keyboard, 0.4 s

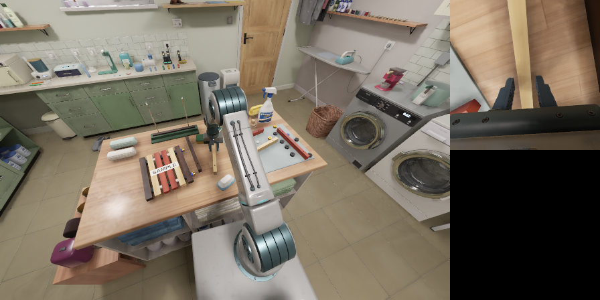R -69 696 633, -1 100 0, -100 -1 -8, 34. Base. Head -14 48. Camera 725, 0 74 67, 100 0 0

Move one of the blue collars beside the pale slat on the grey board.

> r15 s1
